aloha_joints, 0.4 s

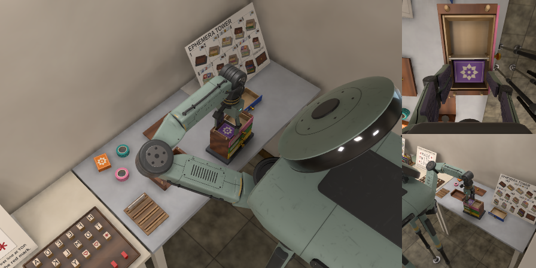R joints -40 108 70 128 -117 -93 -5, 524 -169 953, 0 0 -100, -100 -6 0, 65. Torso joints 621. Base. Camera 56 503 2005, 39 -44 -81, -74 -67 0
[-0.697, 1.891, 1.230, 2.236, -2.034, -1.624, -0.093, 0.55, 0.621, 0.000, 0.000, 0.000]

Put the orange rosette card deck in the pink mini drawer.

[-0.708, 1.904, 1.190, 2.208, -2.061, -1.661, -0.071, 0.62, 0.621, 0.000, 0.000, 0.000]
